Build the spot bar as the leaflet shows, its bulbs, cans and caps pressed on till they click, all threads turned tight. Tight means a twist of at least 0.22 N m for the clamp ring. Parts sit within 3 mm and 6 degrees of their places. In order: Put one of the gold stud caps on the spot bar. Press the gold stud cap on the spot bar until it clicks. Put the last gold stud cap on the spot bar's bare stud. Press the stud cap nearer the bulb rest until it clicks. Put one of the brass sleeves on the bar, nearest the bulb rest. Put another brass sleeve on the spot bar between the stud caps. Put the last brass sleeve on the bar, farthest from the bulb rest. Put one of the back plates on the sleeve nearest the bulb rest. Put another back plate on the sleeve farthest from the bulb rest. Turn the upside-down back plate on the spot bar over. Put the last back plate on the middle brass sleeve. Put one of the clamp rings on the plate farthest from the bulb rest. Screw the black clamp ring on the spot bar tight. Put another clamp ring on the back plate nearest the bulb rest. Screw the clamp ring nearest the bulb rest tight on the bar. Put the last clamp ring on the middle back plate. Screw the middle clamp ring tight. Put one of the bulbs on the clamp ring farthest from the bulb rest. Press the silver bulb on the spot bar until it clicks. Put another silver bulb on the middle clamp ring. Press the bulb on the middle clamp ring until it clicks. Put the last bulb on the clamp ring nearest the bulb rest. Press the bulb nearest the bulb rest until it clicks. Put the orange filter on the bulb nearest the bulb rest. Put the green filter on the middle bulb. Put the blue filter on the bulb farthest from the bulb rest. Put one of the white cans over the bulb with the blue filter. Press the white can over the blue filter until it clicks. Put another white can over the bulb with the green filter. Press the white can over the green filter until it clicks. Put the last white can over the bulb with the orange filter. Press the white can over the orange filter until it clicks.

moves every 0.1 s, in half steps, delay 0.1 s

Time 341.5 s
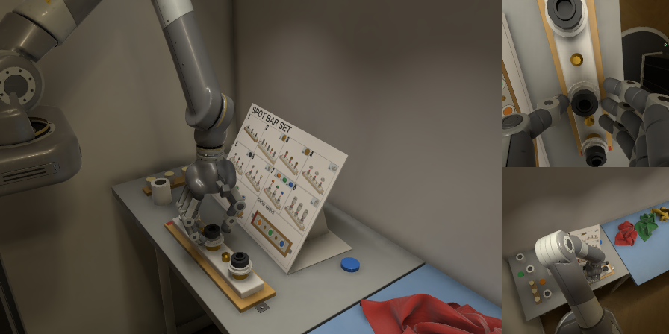C526 R472644460496600496411495455046t500465676i530533678m500534678r470532678e435493502

R500500500502392499500
R498498501500390500500
R498498501500390500500
R498500501500390500500t500500501
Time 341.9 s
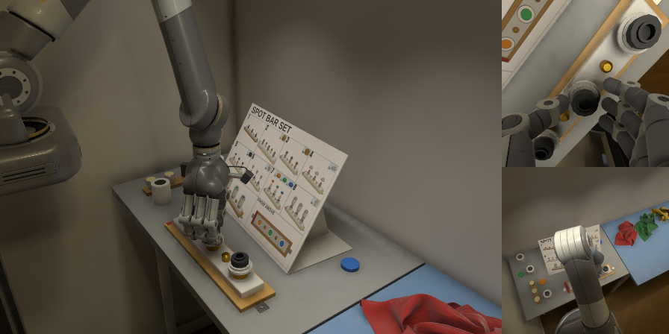C526 R472644460501600494475495403046t500465675i530533678m500534678r470532678e437486488

R499500498500392500500
R499500498501390502500
R500500500501390502500
R500500500501392502500
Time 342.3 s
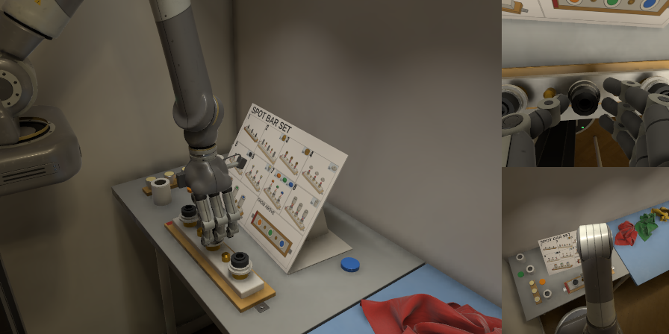C526 R472644460504600497557495418046t500465676i530533678m500534678r470532678e441481473

R499498498501392502500
R499498498501392502500
R500500500501392504500
R502500499501390504500
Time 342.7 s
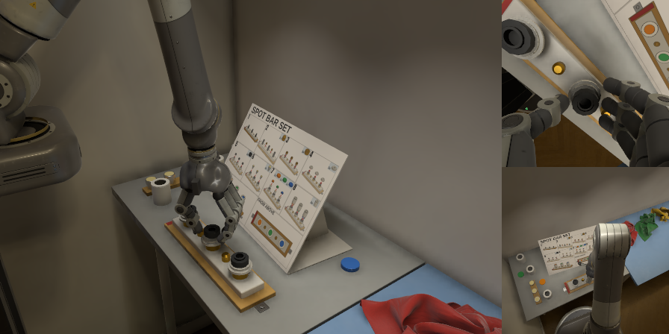C526 R472644460504600501599496488046t500465676i530533678m500534678r470532678e443479461

R499500498501392502500
R499500498498392501500
R500500500498390501500
R501502502498392501500
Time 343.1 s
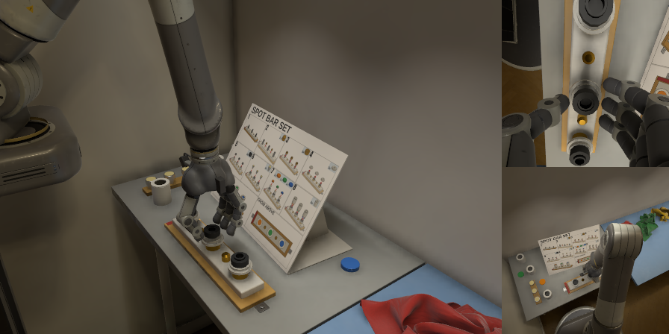C526 R472644460502600502574497567046t500465676i530533678m500534678r470532678e444480453

R502500499498392501500
R500500500498390501500
R500500500498390501500
R500500500498392501500
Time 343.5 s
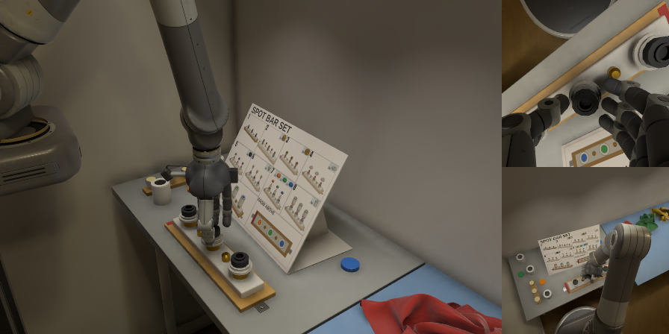C526 R472644460499600501498499600046t500465676i530533678m500534678r470532678e445480447

R500500500499392498500
R500500500499390498500
R498500499500390500500
R500500500500396500500t500505500i500496500m500496500r500496500
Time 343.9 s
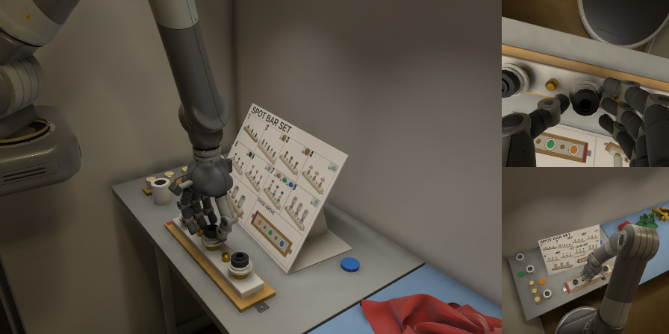C526 R472644460500600500423500564046t500465676i530533678m500534678r470532678e446481441

R502500499500416500500t500506500i500495500m500495500r500495500
R504500499500440500500t500506500i500495500m500495500
R504500501500468500500t500506500i500495500m500495500r500495500
Ri500495500m500499500r500495500
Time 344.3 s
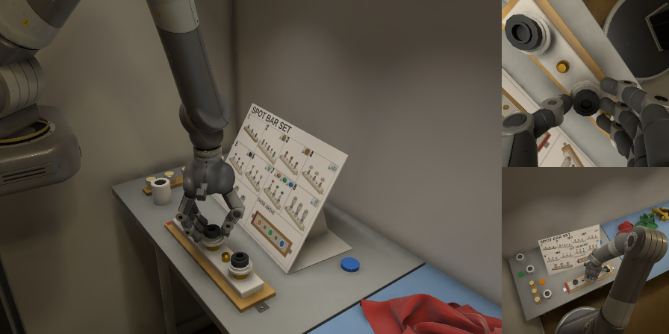C526 R473644460500600500401500512037t500470676i530528678m500530678r470528678e447483434

Rt500505498i500498499m500496499r500499499
Rt500513495i500495498m500491497r500495498
R499500498502504499500t500522491i500491497m500486496r500492497
R499500498500528500500t500523491i500491497m500484496r500491497
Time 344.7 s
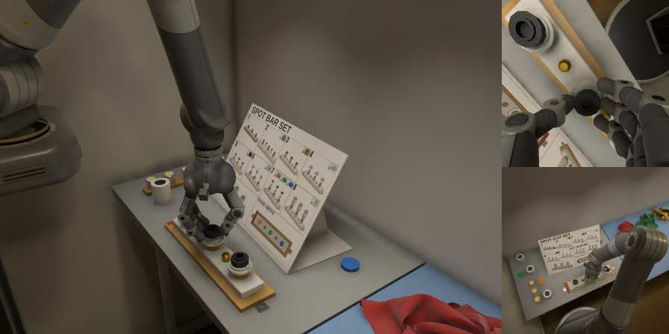C526 R473644460500600500401500511034t500473675i530523677m500531678r470523677e447483433

R498498499500558500500t500522491i500492498m500482495r500492498
R496498499500586500500t500521492i500495499m500480495r500495499
R494500500499604498500t500519493
R494498500498612499500t500517494i500500501m500482496r500500501
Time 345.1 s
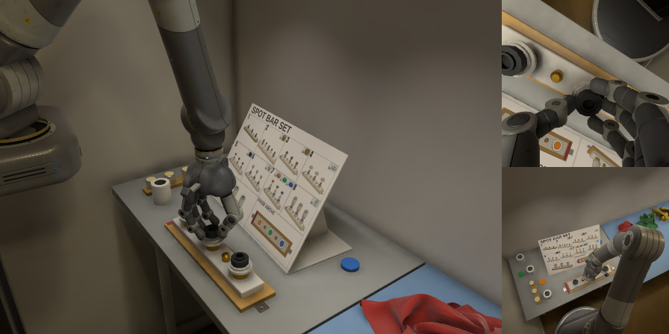C526 R473644459500600500418499558033t500476675i530514674m500532678r470514674e447483436

R494498502500614500500t500514495i500503501m500485497r500502501
R494500502500614500500t500512496i500504501m500487497r500504501
R496500501500612500500t500510497i500505501m500488497r500505501
R497500503498614501500t500508498m500489498r500505502
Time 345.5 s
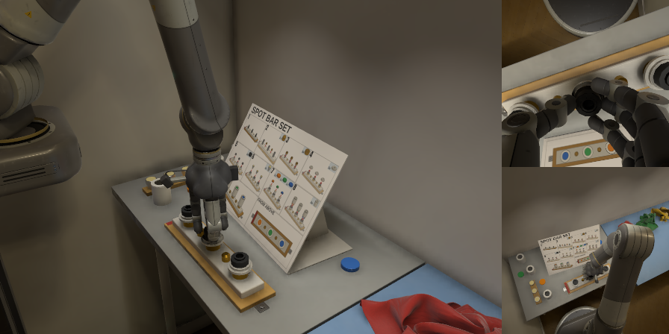C526 R472644459500600500490500600033t500475675i530516675m500532679r470517675e446481444

R497500503498614501500t500508498i500503501m500487497
R499500504499612498500t500509497i500501501r500501501
R499500504499612498500
R501500502500612500500
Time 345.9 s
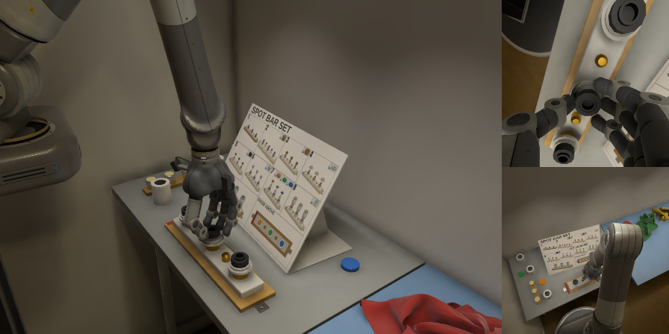C526 R471644459500600500570500572034t500474676i530520677m500531679r470520677e445480452

R501500502500612500500
R501500504500612500500t500508498i500501500m500489498r500501500
R503500503500612500500t500507498
R503500503500610500500
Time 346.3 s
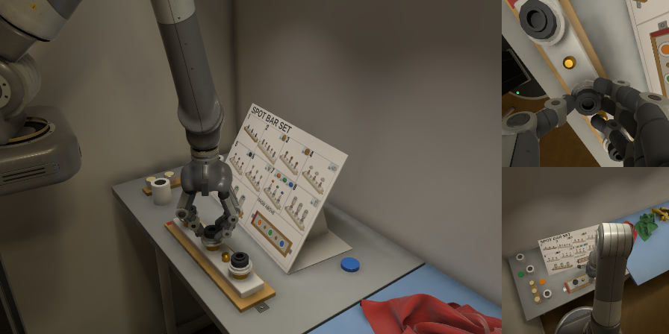C526 R471644460500600500600500492033t500474676i530520677m500531679r470520677e444480459

R502500501500610500500i500501500m500490498r500501500
R502500501500610500500t500507498
R504500501500610500500
R504500501500610500500e492510552
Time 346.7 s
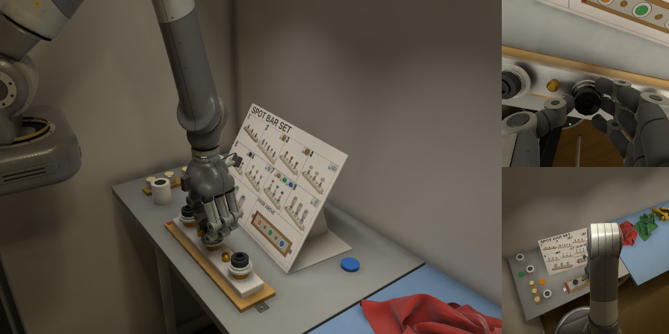C526 R472644460500600500559500419033t500474676i530521677m500530679r470521677e443481466

R504502499500610500500
R504502499498610501500t500509497
R504500499498610501500
R501502498500612500500i500499500m500490497r500499500
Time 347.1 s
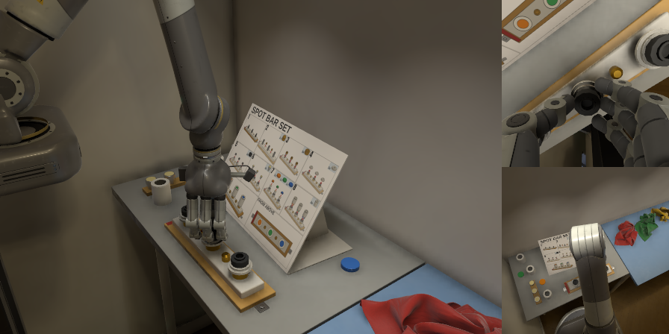C526 R472644460500600500478500403033t500474676i530521677m500530679r470521677e441483478

R499500498500612500500
R499500498500610500500t500509497m500489497
R499500498498610501500r500499500
R499500498500612500500e489524547
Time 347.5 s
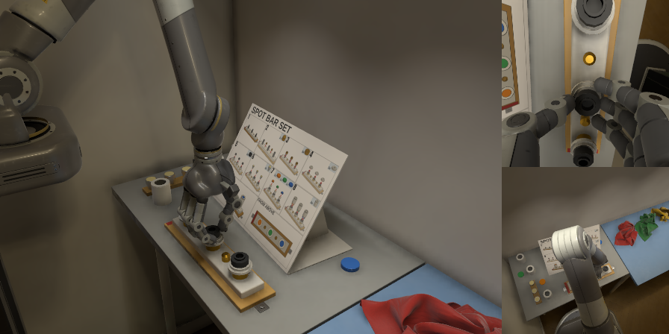C526 R473645460500600500411500454032t500474676i530520677m500530679r470521677e439488490

R499502498500612500500
R499500496500608500500
R498500499498604501500t500506498m500492498
R498500499500586500500t500502499m500497499
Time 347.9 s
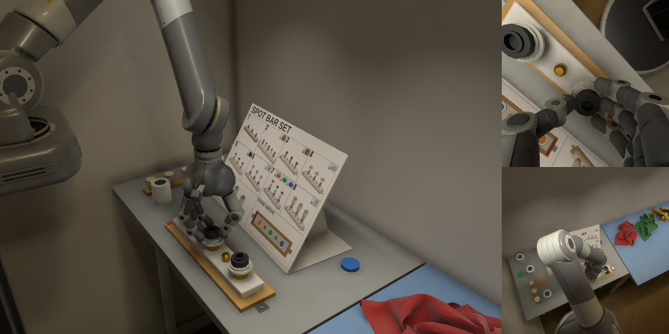C526 R473645459500600500407500536032t500474676i530520677m500530679r470520677e436494501

R498500499500562500500t500499500i500501500m500501500r500501500
R498500501500528500500t500498500i500502500m500502500r500502500
R497500503500492500500t500497500i500504500m500503500r500504500
R496500501500464500500t500496500i500505500m500505500r500505500
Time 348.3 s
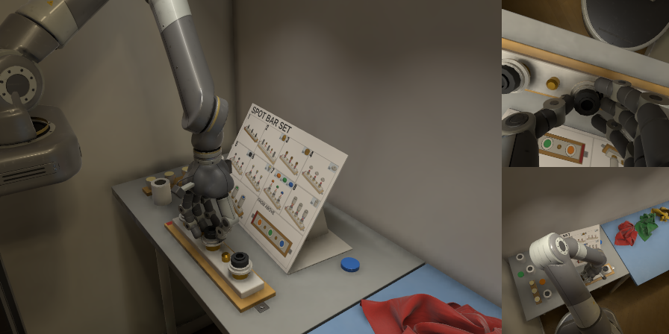C526 R472645459500600500426500567036t500472676i530521677m500531679r470521677e434497506

R498500501500444500500t500492500i500510501m500505500r500510501
R501500502500422500500t500492500m500501500r500509501
R500500500500402500500t500493500i500507501m500498500e514472454
R500500500500396500500t500498500
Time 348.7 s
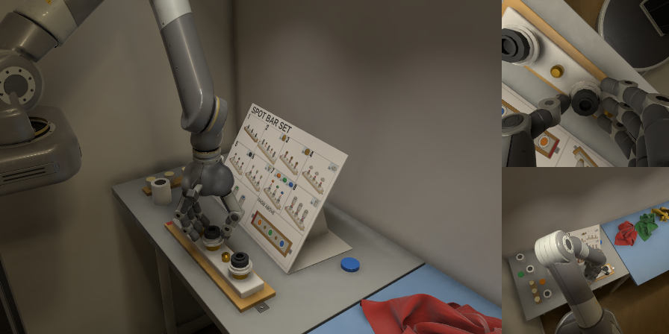C526 R472645460500600500403500523047t500465676i530530678m500535679r470530678e436494502

R499500498500396500500t500501500m500498499r500502500
R500500500500394500500
R500498500500396500500
R500498500500396500500
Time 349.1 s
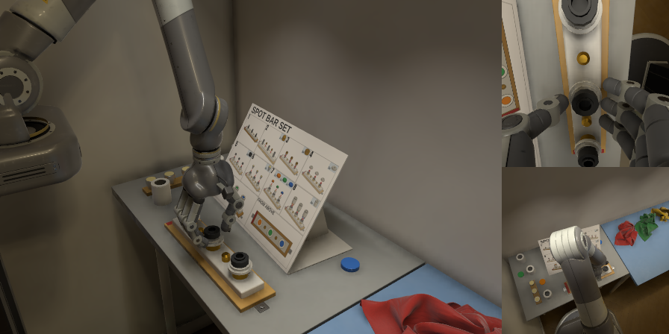C526 R472645460500600500417500444045t500464676i530532678m500533678r470533678e438488491

R500500500500396500500
R500500500500396500500
R500500500500396500500
R500500500501394502500
